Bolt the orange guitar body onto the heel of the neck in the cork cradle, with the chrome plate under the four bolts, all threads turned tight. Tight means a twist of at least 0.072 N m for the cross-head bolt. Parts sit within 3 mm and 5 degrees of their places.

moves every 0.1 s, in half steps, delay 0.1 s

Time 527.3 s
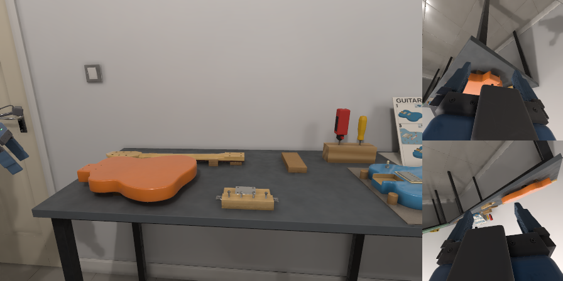C516 R398568316549556567429481568094e295533247 L352570430532591525456491589094e286538354

hold
B501499501
B503498503
B506496506
B509494510
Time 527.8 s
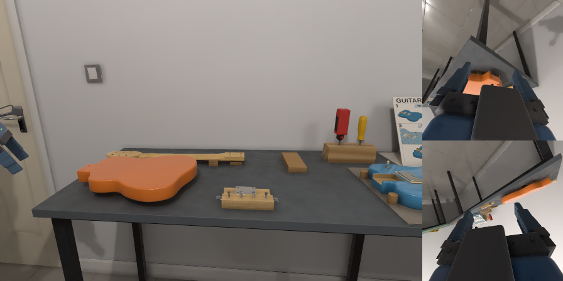C516 R399567317549556567428482567094e297533246 L352570430532591525455492589094e287538354

B513491513
B516489516
B518487519
B521486523
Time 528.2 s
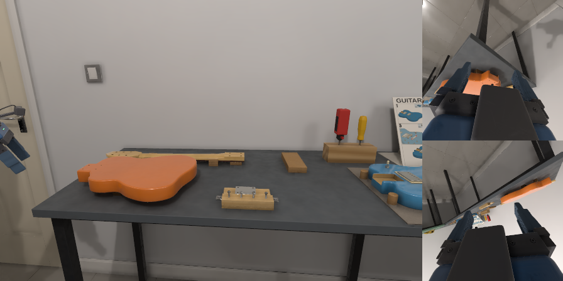C516 R406567319545556570425481564094e307533245 L354570430531591527451492587094e293538351

B524484525
B527482528
B529481530
B531480533
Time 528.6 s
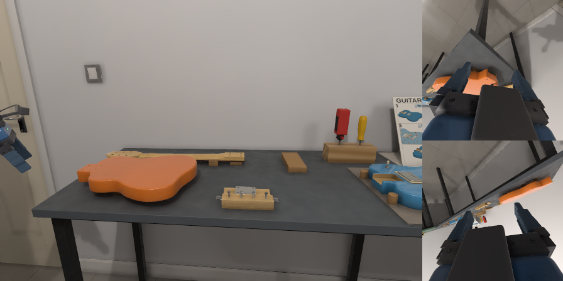C516 R418567326539556573420482557094e326533243 L356570432529591529444492582094e302538348

B534478535
B536476538
B538475540
B539474541
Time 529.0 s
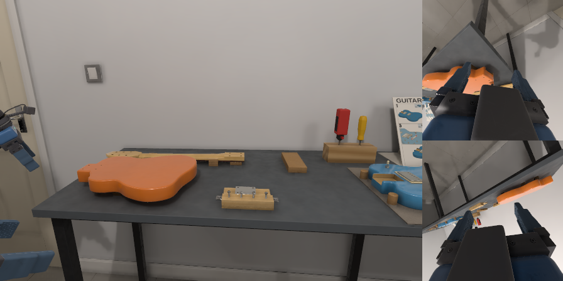C516 R433567335531556577414481548094e351533243 L360570434525591532435492575094e315538344

B541473543
B543473544
B544472546
B545471547
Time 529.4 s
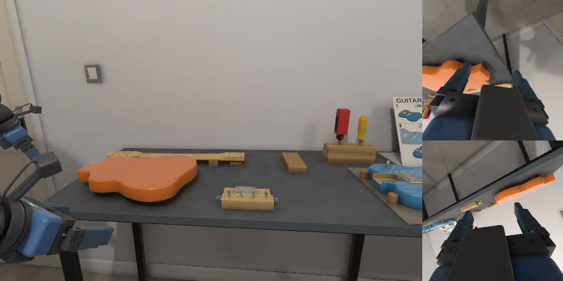C516 R449567349520556581408481536094e380533246 L363570437521591535425491566094e331538342

B546470548
B547470548
B547470548
B547470549
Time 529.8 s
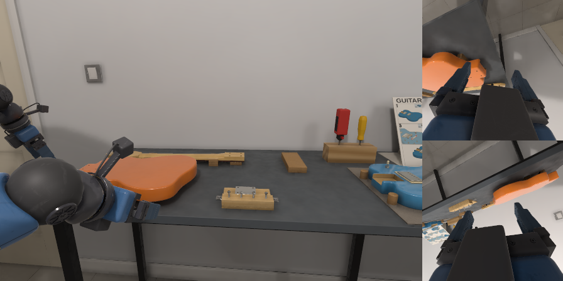C516 R464567366508556583404481522094e411533254 L366570441515591538416491554094e349538342

B547470549
B547470549
B546471548
B545471547
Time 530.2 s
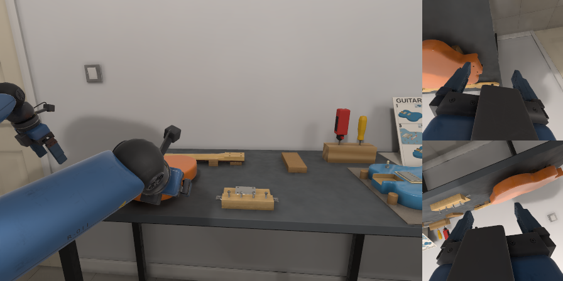C516 R477568386495556583402481507094e441533267 L369570445509591540409491541094e366538345

B545471547
B544471546
B542473544
B541474542
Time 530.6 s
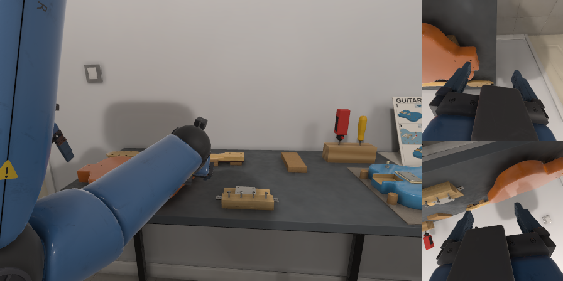C516 R486568406484556581402481493094e467533284 L371570449503591541404491528094e382538350

B539474541
B537475539
B535477537
B533479535
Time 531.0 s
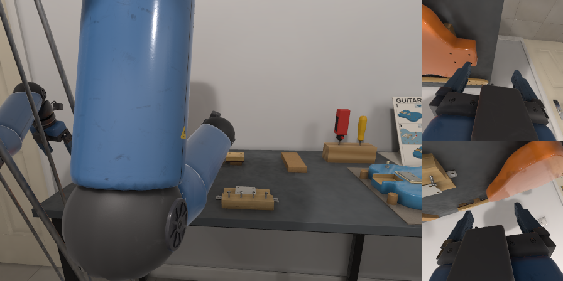C516 R491568424474556579404481481094e487533300 L372570453499591541402491516094e395538356

B531479533
B529481530
B526483527
B523485524
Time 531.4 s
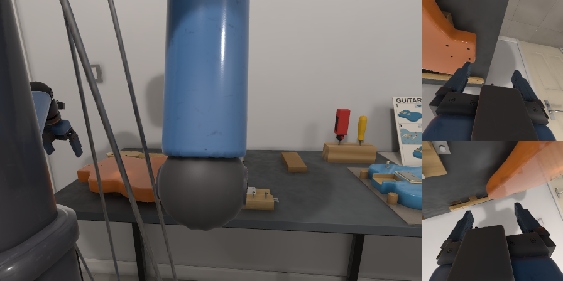C516 R494568439467556576406481472094e502533315 L372570456495591540401491506094e404538361

B520486521
B518488518
B515490516
B511492513
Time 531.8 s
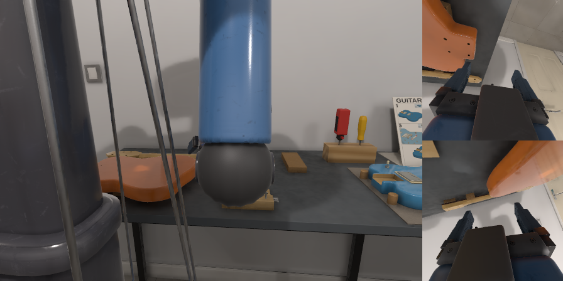C516 R495568448462556574407481467094e510533325 L372570458492591540400491501094e410538365

B508494509
B505496505
B503498503
hold
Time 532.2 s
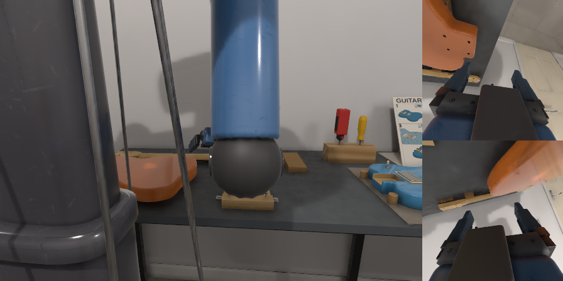C516 R495568451461556573408481465094e513533328 L373570459492591540400491499094e412538367

hold
hold
hold
hold
R500500500500500500497
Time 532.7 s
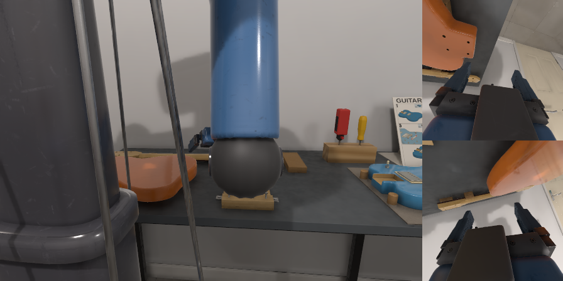C516 R495567451461556573408481465094e513533328 L372570459492591540400491499094e412538367

hold
hold
hold
hold
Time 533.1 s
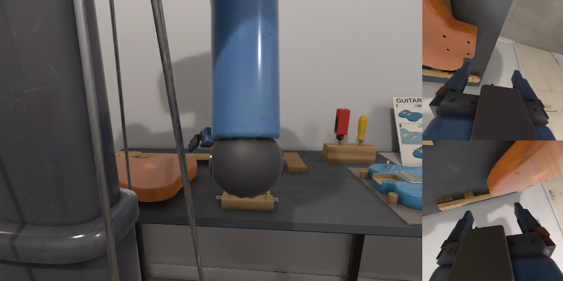C516 R495568451461556573408481465091e513533328 L372570459492591540400491499094e412538367

R500500500500500500497
hold
R500500500500500500497
hold
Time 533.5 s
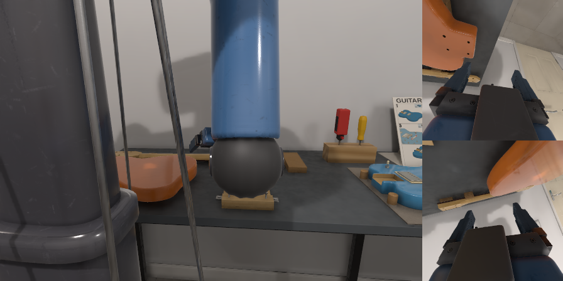C516 R495568451461556573408481465085e513533328 L372570459492591540400491499094e412538367

R500498500500500500497
hold
R502500500500500500497
hold
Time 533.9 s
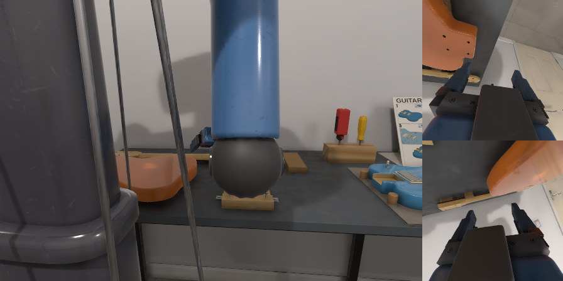C516 R495568451461556573408481465079e513533328 L372570459492591540400491499094e412538367

R500500500500500500497
hold
hold
R500498500511484478500 L500498500497528512500
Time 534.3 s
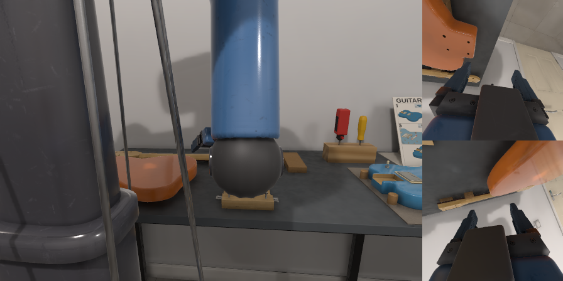C516 R495568451461556573408481465076e513533328 L372570459492591540400491499094e412538367

R500498500524466454500 L500498500494558525500
R500500500534452438500 L500500500492578535500
R500500500541442427500 L500500500491592539500
R500500500544440422500 L500500500491598543500
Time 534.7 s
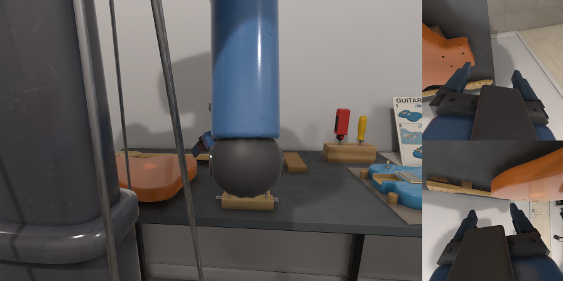C516 R495567451461556573428531438076e513533328 L372570459492591540420470551094e412538367

R500500500544440420500 L500500500491600543500
R500500498542438419500 L500500498491600543500
R500498500542440421500 L500500500491600543500
R500498500541444427500 L500500500491600543500
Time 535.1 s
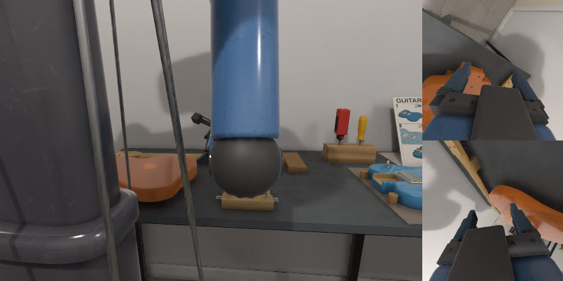C516 R495567451461556573493578437076e512533328 L372570459492591540489460591094e412538367

R498502498535450436500 L500498500491600543500
R494506490520458464500 L500498500491600543500
R488510481504464491500 L500500500491600543500
R483516476500466502500 L500500500491600543500
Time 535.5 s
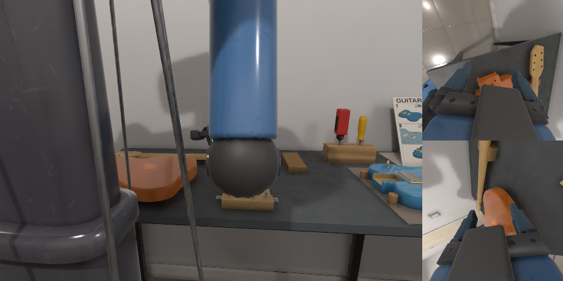C516 R493569449453556569535583456076e511533329 L372570459492591540565475571094e412538367

R480524471499466504500 L500500500492600545500
R477528474499466504500 L500500500492600545500
R478530479501466504500 L500500498491600543500
R479530485501468504500 L500498500491600543500
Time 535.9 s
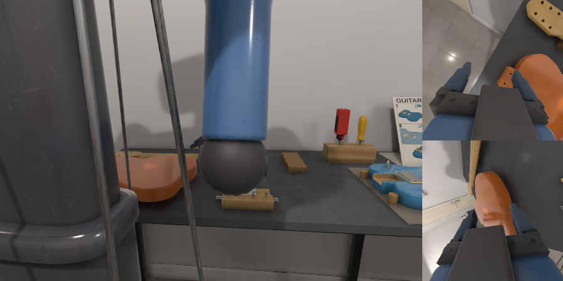C516 R489575443436554554542584466076e509534334 L372570459492591540600507505094e412538367

R481528492501468506500 L500500500490600545500
R484526497501472506500 L500500500490600545500
R488522499501478504500 L500500500491598543500
R492516498502486502500 L500500500491592539500
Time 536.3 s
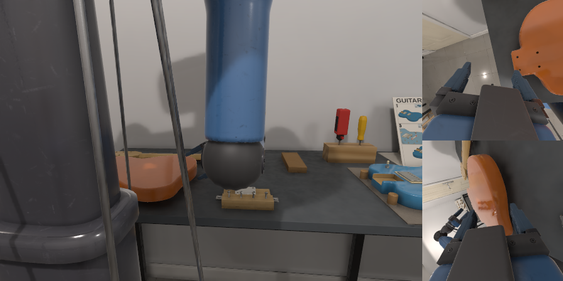C516 R485580442424551540545586476076e510537342 L372570459492591540569534436094e412538367

R496510499502492500500 L502500500490580535500
R498504500500496500500 L511502498489560524500
L521504497485540513500
L535506498482532508500
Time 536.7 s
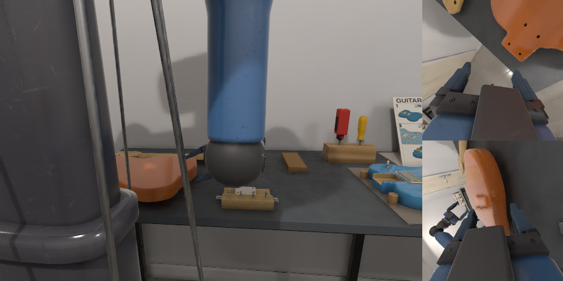C516 R484582442422550537545587479076e511537344 L375571458493593535525536410094e411538368

L546508498480530508500
L548510498480530506500
L544508497483530504500
L538506496485526503500
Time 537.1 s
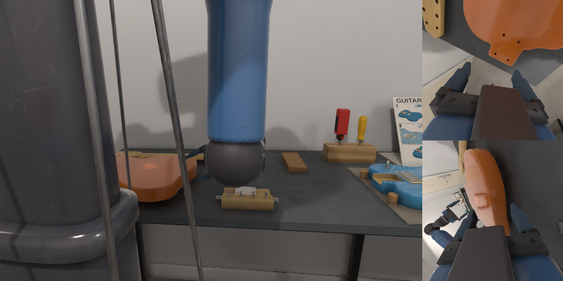C516 R484582442422550537545587478076e511537344 L385573458494597523501523403094e409538371

L529504498487520503500
L520502500491514502500
L513502499496508499500
hold
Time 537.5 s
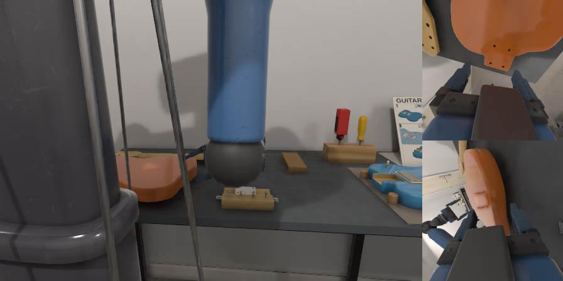C516 R484582442422550537545587478076e511537344 L390574458495598517490516402094e408538373

hold
L500500500500500500500
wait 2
R496504501 L498506500496500499500
R492508500500502500500 L494514499492502498500
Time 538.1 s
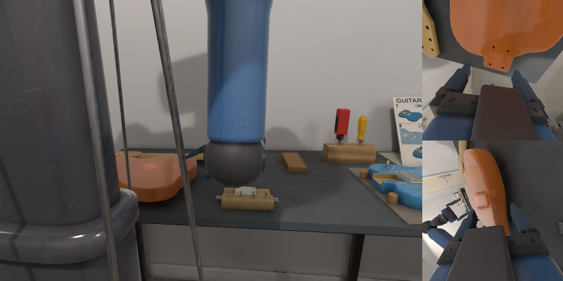C516 R484582442422550538545587478076e511537344 L390574458496599517490516402094e408538373

R487514501 L490526500486502497500
R481520502500502500500 L486536499480502496500
R479520503 L486542499483502494500
R478520505500502500500 L488542499487502495500
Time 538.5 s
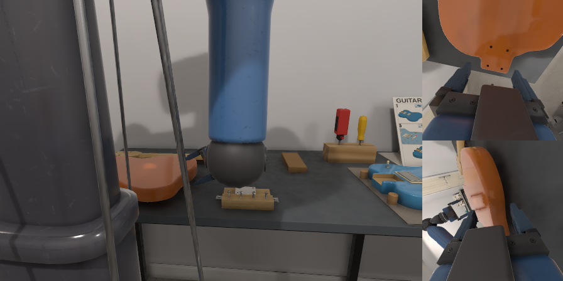C516 R481585443422550539545587478076e512537344 L387580457498600505488505401094e407538379

R480518508 L494542499492502498500
R480514508 L498540500
R482510508 L500538500
R484510507500502500497 L500536500500500500460
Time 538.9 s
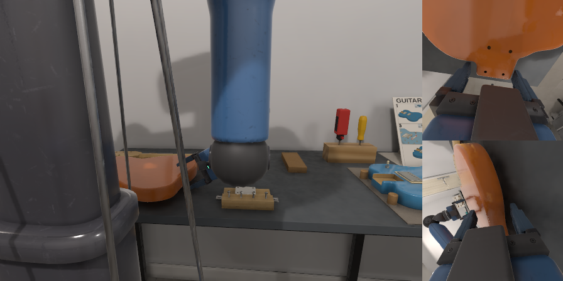C516 R476589444423550539545587477076e513537345 L386590457500600500487500401094e406538380

R487508505 L500526500500500500460
R491504504 L500516500500500500460
L500508500
R498502502500500500497
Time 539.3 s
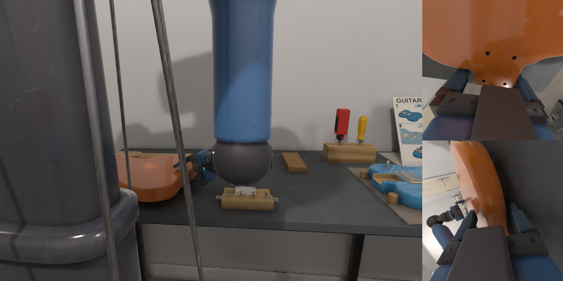C516 R474590445423550540545586477073e514537346 L386595457500600500487500401094e406538380

R500500500
R502500498502498500497
hold
R500498500500500500497 L500498500500500500460
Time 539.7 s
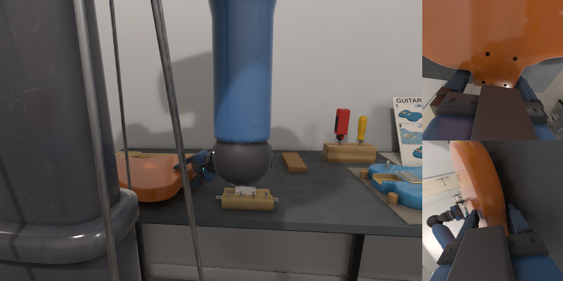C516 R474591445423550539545587478067e514537346 L386595457500600500487500401079e406538380

L500498502500500500490
R500500500500500500497 L500498502500500500490
L500498502500500500490
R500502500500500500497
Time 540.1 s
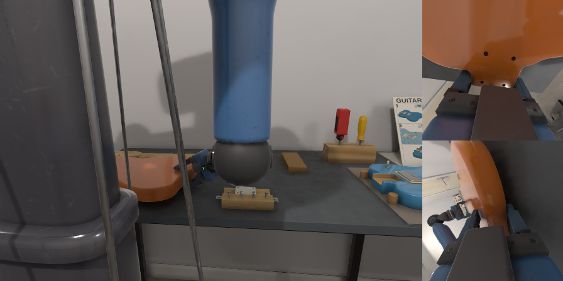C516 R474590446423550540544587478062e514537346 L386595457500600500487500401077e406538380

hold
hold
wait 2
R500498500 L500494502
R502492500 L502488502
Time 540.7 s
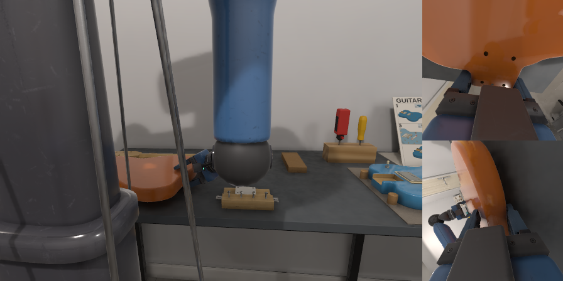C516 R474590446422549540544587478061e514537346 L386595457500600500487500401077e406538380

R502480500 L502476502
R505466505 L505464503
R512458511500500498500 L512456513
R520454521 L522448521
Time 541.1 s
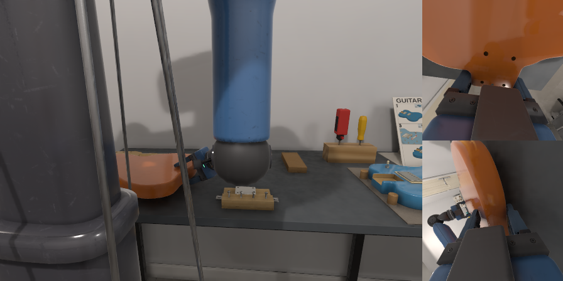C516 R475586447423550539544587477061e513537346 L387591458499600499487499401077e406538382

R531458536 L533450536
R543460548 L542460550
R549466558 L550470560
R554474563502502500500 L553476565
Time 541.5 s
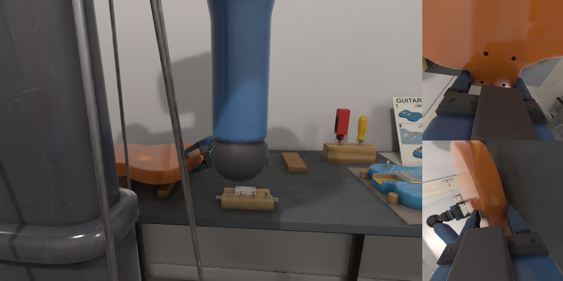C516 R482578455423550539544587477061e514538356 L394582467499600499487499401077e406537391

R555484565 L557482568
R557488566 L557486568
R558490564 L557488566
R557492566 L559490566505500497500
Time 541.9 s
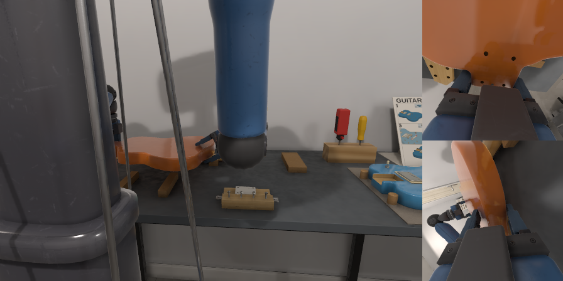C516 R495575470423549540544587477060e518537372 L406580482499600499486498401077e408533406

R557494566500502498497 L559492568
R555498567 L557492568
R553498565 L557492566
R552490561 L556492564
